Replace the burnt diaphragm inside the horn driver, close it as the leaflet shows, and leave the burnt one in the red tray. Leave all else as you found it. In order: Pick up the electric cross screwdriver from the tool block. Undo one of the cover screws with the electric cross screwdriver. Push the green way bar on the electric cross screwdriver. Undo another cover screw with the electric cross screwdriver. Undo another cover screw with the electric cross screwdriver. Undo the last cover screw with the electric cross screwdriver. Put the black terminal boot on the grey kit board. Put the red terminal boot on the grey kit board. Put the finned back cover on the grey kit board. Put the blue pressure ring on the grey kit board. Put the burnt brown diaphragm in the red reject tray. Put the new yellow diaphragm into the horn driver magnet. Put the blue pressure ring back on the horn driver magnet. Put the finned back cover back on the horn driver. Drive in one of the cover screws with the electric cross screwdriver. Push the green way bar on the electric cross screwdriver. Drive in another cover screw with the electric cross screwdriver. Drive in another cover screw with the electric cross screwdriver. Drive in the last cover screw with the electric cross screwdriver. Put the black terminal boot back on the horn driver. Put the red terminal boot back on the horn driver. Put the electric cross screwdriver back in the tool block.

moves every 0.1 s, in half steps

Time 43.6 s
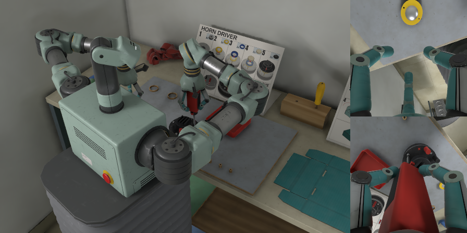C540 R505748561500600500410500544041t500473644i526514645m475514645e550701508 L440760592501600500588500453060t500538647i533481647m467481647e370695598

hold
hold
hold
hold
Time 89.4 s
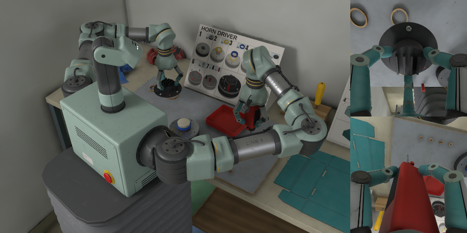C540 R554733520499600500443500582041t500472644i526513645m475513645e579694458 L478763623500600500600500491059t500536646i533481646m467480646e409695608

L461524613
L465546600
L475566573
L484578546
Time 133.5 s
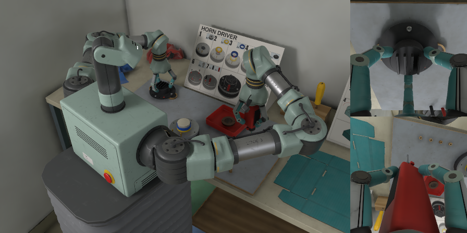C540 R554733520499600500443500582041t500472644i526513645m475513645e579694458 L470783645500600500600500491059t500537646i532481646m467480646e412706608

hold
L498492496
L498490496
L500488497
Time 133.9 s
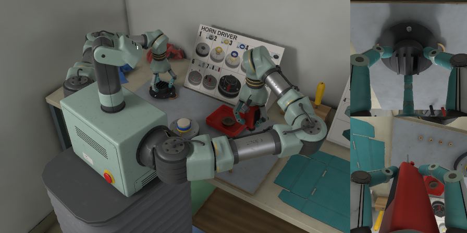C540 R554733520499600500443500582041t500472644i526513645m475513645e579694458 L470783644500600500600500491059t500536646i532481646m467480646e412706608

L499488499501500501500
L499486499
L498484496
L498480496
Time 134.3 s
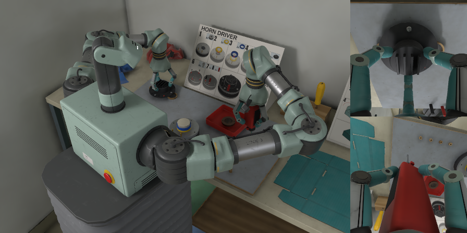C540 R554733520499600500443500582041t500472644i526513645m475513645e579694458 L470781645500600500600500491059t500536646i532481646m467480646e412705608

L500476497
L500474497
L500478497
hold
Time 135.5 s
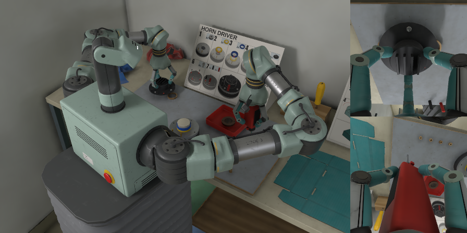C540 R554733520499600500443500582041t500472644i526513645m475513645e579694458 L471777644500600500600500491059t500536646i532481646m467480646e411703608

hold
L500478494
L503460489
L509442467
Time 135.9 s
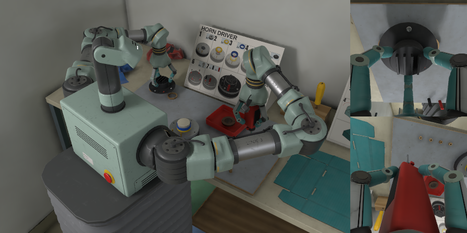C540 R554733520499600500443500582041t500472644i526513645m475513645e579694458 L471774644500600500600500491059t500536646i532481646m467480646e411701608

L516436443
L525442416
L532456395t500472489i464520481m537523480
L536472382
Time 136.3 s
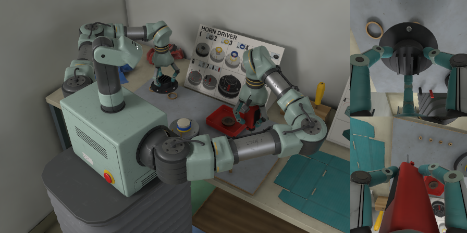C540 R554733520499600500443500582041t500472644i526513645m475513645e579694458 L475765629500600501600500491059t500536646i532481646m467480646e408697608

L538480376
L540486375
L540488375
L538488373
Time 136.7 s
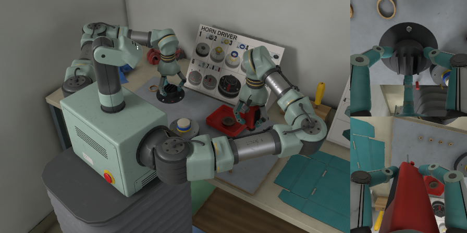C540 R554733520499600500443500582041t500472644i526513645m475513645e579694458 L482763609500600501600500491059t500536646i532481646m466480646e411696608

L538488373
L538488373
L540488375
L538488376
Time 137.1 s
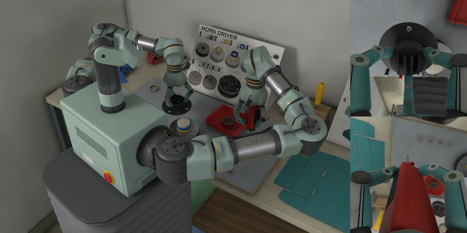C540 R554733520499600500443500582041t500472644i526513645m475513645e579694458 L489762587500600501600500491059t500536646i532481646m466480646e421697608

L537490380
L532496395499498499500
L525504413
L514516445
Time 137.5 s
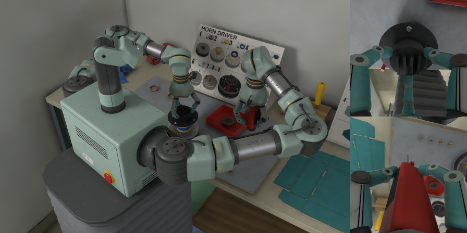C540 R554733520499600500443500582041t500472644i526513645m475513645e579694458 L495762570500600501600500492059t500536646i532481646m466480646e433698606

L505522472
L500518492
hold
hold
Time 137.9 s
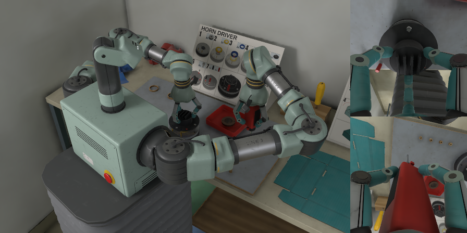C540 R554733520499600500443500582041t500472644i526513645m475513645e579694458 L496765568500600500600500492059t500536646i532481646m466480646e436701605

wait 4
L496498499
hold
hold
L497496500
hold
hold
hold
L499500499
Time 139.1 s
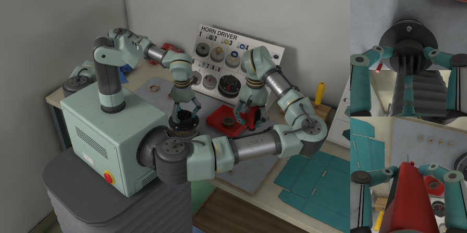C540 R554733520499600500443500582041t500472644i526513645m475513645e579694458 L495765568500600500600500492059t500536646i532481646m466480646e436701605

L499506499500502500500
L499510499
L497510500
L497510500
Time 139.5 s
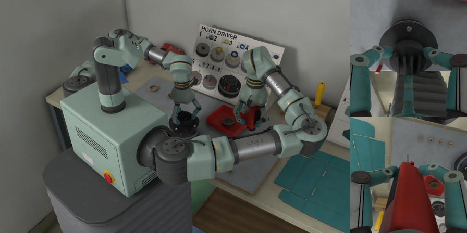C540 R554733520499600500443500582041t500472644i526513645m475513645e579694458 L495767569500600500600500491059t500536646i532481646m466480646e436702605

L497510497
L497512497
L499510499
L499510499
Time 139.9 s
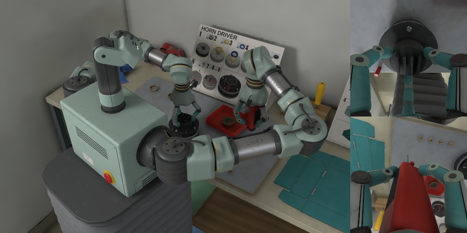C540 R554733520499600500443500582041t500472644i526513645m475513645e579694458 L495770568500600500600500491059t500536646i532481646m466480646e436703605

L499508499
hold
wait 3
L499498499
L499500499
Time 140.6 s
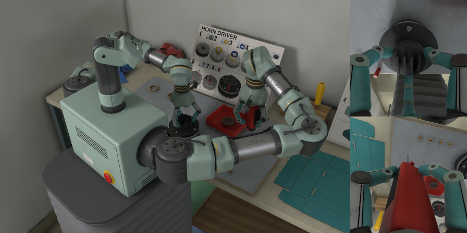C540 R554733520499600500443500582041t500472644i526513645m475513645e579694458 L495771568500600500600500491059t500536646i532481646m466480646e436704605

L500502500i463519481m537523479
L499502501
L497500503
L496498502
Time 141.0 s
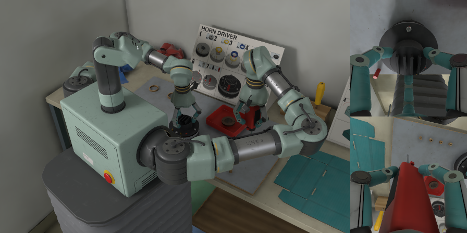C540 R554733520499600500443500582041t500472644i526513645m475513645e579694458 L495772569500600500600500491059t500536646i532480646m466481646e436705605

L493498499
hold
L497498494i465520482m539522479
L498496493
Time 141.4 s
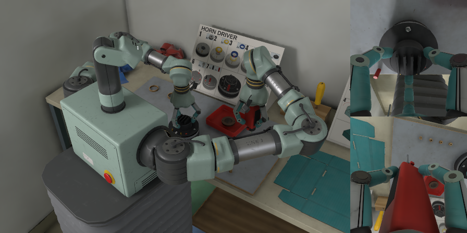C540 R554733520499600500443500582041t500472644i526513645m475513645e579694458 L495772569500600500600500491059t500537646i532480646m466481646e435705605

L501496493
hold
L503498497
L501498501
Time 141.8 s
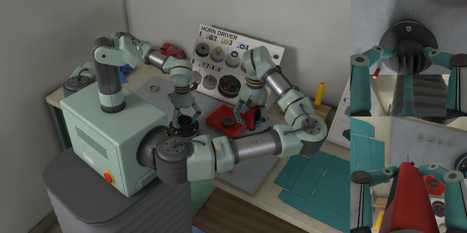C540 R554733520499600500443500582041t500472644i526513645m475513645e579694458 L495772568500600500600500491059t500536646i532481646m467480646e436705605

hold
L499496504
L497498500
L496498499
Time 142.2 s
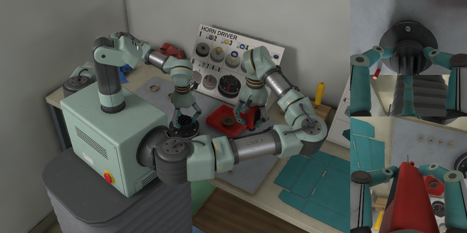C540 R554733520499600500443500582041t500472644i526513645m475513645e579694458 L495772569500600500600500491059t500536646i532481646m466480646e436705605

L497500497
L496504499
L497506497
L497504497
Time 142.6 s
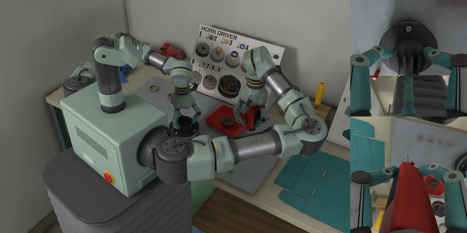C540 R554733520499600500443500582041t500472644i526513645m475513645e579694458 L495773568500600500600500491059t500536646i532481646m466480646e436706605

L499502499
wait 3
Lt500486496i480511494m521512493
Lt500501500i499500500m501500500
Lt500501500i501499500m499499500
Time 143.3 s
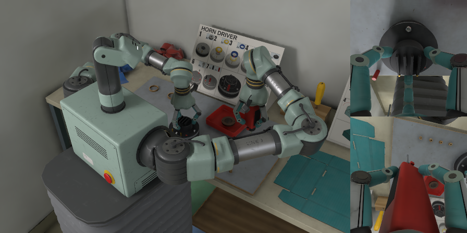C540 R554733520499600500443500582041t500472644i526513645m475513645e579694458 L495774568500600500600500491063t500539646i534480646m465479646e436706605

Lt500502500i502499500m498499500
Lt500503500i502499500m498499500
Lt500508500i507496500m494497500
Lt500510500i509496500m492495500
Li507497500m494497500
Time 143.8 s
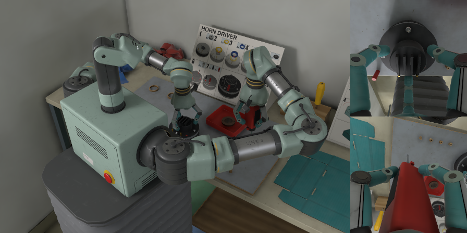C540 R554733520499600500443500582041t500472644i526513645m475513645e579694458 L495774568500600500600500491077t500546646i540476646m459476646e436706605

hold
Lt500501500
R496496499501498499500 L497490497t500501500
R496496499501492499500 L497474497t500500501
R494496497500484500500 L499452499500502500500t500508501i507496501m493496501
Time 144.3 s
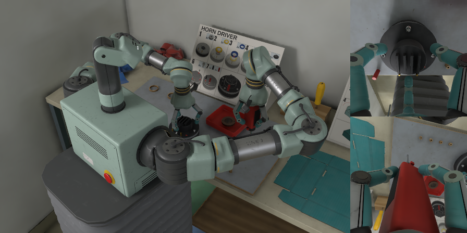C540 R554733520499600500442500581041t500472644i526513645m475513645e579694458 L495773568500600500600500491084t500550646i543475646m456475646e436705605

R493494499500474500500 L503430497499504499500t500516500i515492500m486492500
R490494499500466500500 L510424493496512493500t500524500i520488500m480489500
R490494499500460500500 L521430487493524487500t500523500i522488499m479488499
R489494500500456500500 L532444481491534483500t500513500
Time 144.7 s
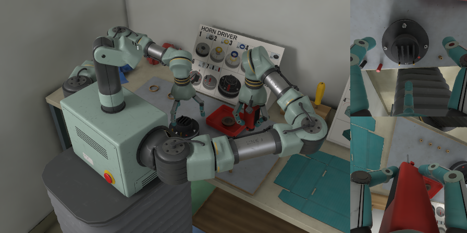C540 R553733520499600500428500570041t500472644i526513645m475513645e579693458 L497761567503600498599496485132t500575647i564463647m436463647e435699606

R489496500500454500500 L543456475488538480500t500507500m493496500
R489496500500454500500 L550464471488540480500t500504499
R490496499500454500500 L554472469487540479500t500502500
R490494499500454500500 L556478468487540479500
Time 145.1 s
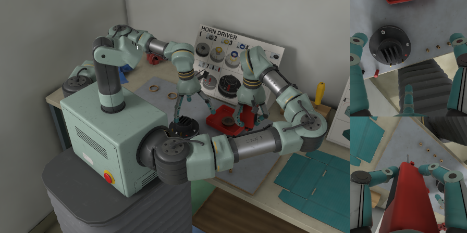C540 R551733520499600500412499548041t500472644i526513645m475513645e579691458 L506755563513599489591484463142t500583646i571459646m429459647e437698605

R489496497500454500500 L556482468487540479500
R487496499500454500500 L557482469488540478500
R487496499500454500500 L557484469488540478500
R489494500500454500500 L557484469488538478500
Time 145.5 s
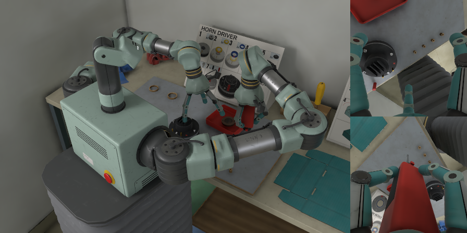C540 R550733520499600499402500522041t500472644i526513645m475513645e578689458 L516752557521595478577470444142t500582647i571459646m429459647e442700604

R489494500500454500500 L556484468488538480500
R489494500500454500500 L553484471488536480500
R487496499501454501500 L548486474490532482500
R487496499501454501500 L536488479493526485500
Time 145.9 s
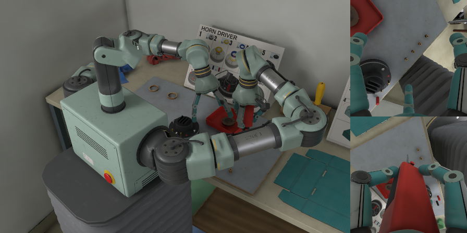C540 R548733521499600499400499494041t500472644i526513645m475513645e578687459 L526750552526591466559458432142t500582647i571459646m429459647e447703601

R489496497500454500500 L525490485494520489500
R490494499501456499500 L515492490
R490494499500462500500 L506496494498506496500
R492496500500470500500
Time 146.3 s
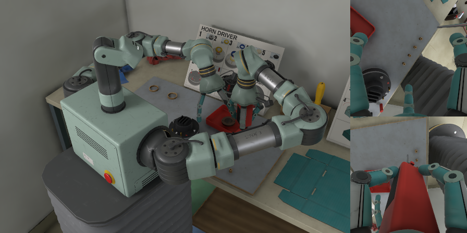C540 R547733520499600499405499469041t500472644i526513645m475513645e578686459 L530749550527588462551453428142t500582647i571459646m429459647e450704600

R492496500500478500500 L499498499
R494496500500486500500
hold
hold
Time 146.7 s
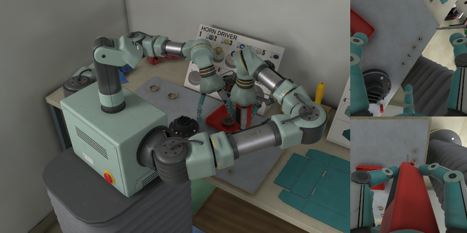C540 R546733521499600499409499459041t500472644i526513645m475513645e578685459 L530749550527588462550453428142t500582647i571459646m429459647e450704600

hold
L500498492
L502498483
L507498476
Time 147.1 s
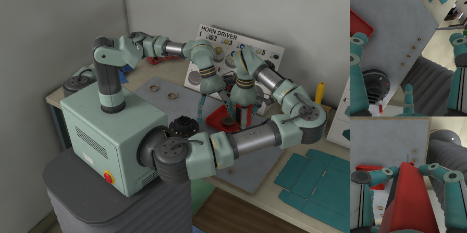C540 R546733521499600499409499459041t500472644i526513645m475513645e578685459 L530749549527588462551453428142t500582647i571459646m429459647e450704600

L509498473
L509498476
L508498477
L505496483
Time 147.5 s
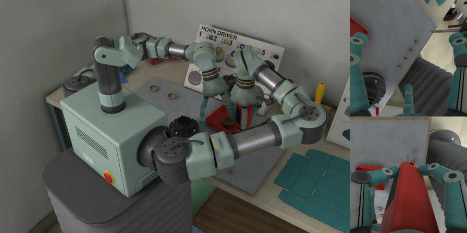C540 R546733520499600499409499459041t500472644i526513645m475513645e578685459 L532749545527588462551453428142t500581647i571459646m429459647e453704599

L504496484
L501498487t500502499
hold
L494498503
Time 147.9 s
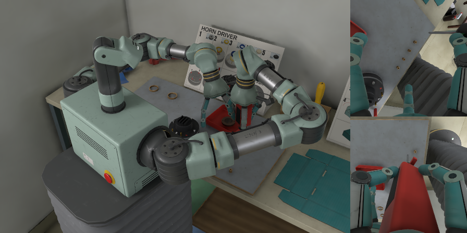C540 R546733521499600499409499459041t500472644i526513645m475513645e578685459 L533749543527588462551453428142t500582647i571459646m429459647e455704598

L489496514
L485496527
L484496531
L486498523
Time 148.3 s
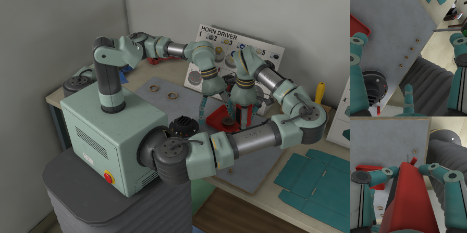C540 R546733521499600499409499459041t500472644i526513645m475513645e578685459 L531749547527588462551453428142t500582647i571459646m429459647e452704599

hold
hold
hold
hold
R487494507501504499500 L490498513t500491500i491504501m507504500
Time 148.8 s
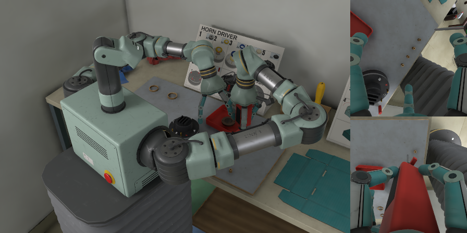C540 R546733521499600499409499459041t500472644i526513645m475513645e578685459 L531749548527588462551453428142t500582647i571460646m429459647e451704600

R476496519501512499500 L478498529501498501500t500488500i488506501m510506500
R461496535500522500500 L459500546504494504500t500489500i490506500m509505499
R449496548500530500500 L436502555506490508500t500492499i491505499m509505499
R436496561500536500500 L412504560509486511500t500494500i491505500m509505500
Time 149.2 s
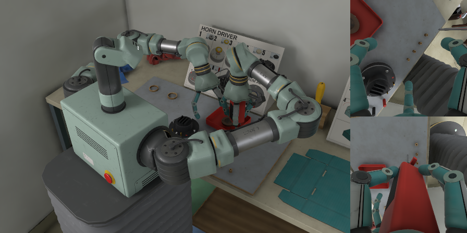C540 R540733527499600499404499471041t500472644i526513645m475513645e576686466 L524749556526590465555456429116t500567647i556467647m443467647e445703602

R427498568500542500500 L395508557512484514500t500495500i490506500m510506500
R421498571500544500500 L382510553513484515500t500494500i490506500m510506500
R421496571501546499500 L378512549513484515500t500493500i490506500m510506500
R424496571501546499500 L377512548513484515500t500492500i490506500m510506500
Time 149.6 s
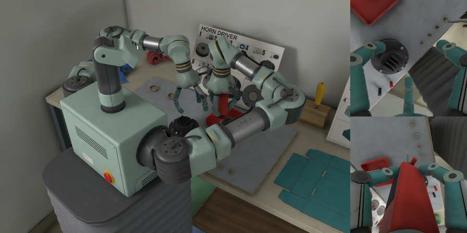C540 R527733539500600499400499497041t500472644i526513645m475513645e570687482 L504752566521594474565466432093t500559647i544474647m455474647e428700607

R424498571501546499500 L378512546513484515500t500492500i490506500m510506500
R424498571501546501500e441518588 L379512545513482515500t500491500i490506500m510506500
R424498571501546501500e437520583 L381512546513482515500t500491500i495502500m505502500
R425500570501546501500 L379512545512482514500t500491500i496502500m505502500
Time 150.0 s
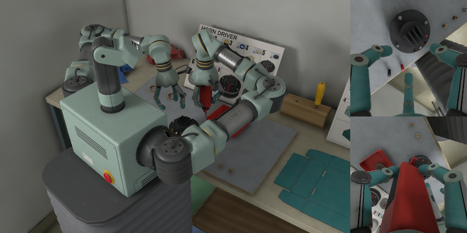C540 R514734552499600500403499525041t500472644i526513645m475513645e560690498 L483754575515597483574477437071t500548647i535480647m464479647e410698608

R429506565501544499500 L379512545513484515500t500488500
R444522549501534499500 L379512545513484515500t500493499i489507497m511506497
R464538532503524500500 L381512546513484515500t500498500i499501500m501501500
R483544515 L382512545513484515500t500495499i495503499m505503499
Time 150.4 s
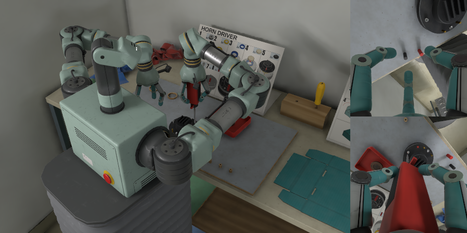C540 R505739561500600500410500543041t500472644i526513645m475513645e550693508 L462757584509599491581488443056t500540646i529483646m470483646e391697606

R494538503501506501500 L386512543513484515500t500498500i504497501m496498501
R500522497 L398510538512484514500
L410508533510488510500
L433506524509490508500i502499500
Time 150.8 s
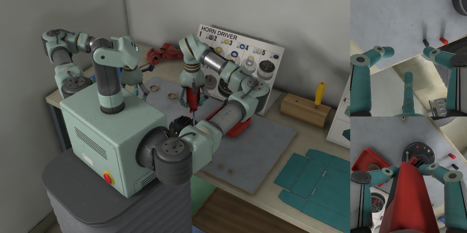C540 R505743561499600500410499544041t500472644i526513645m475513645e550698508 L444759591502600498587497450059t500538646i532481647m468481646e375697600

L452504515
L473500508503496506500
hold
hold
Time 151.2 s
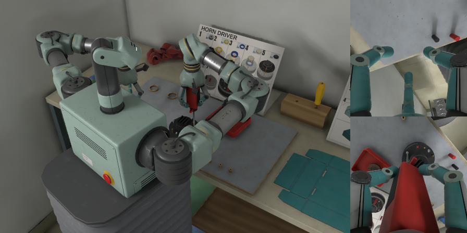C540 R505743561499600500410499544041t500472644i526513645m475513645e550698508 L440760593500600500588500452060t500538646i533481646m467481646e370697598

hold
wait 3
L501498496
R501494496 L503498494
hold
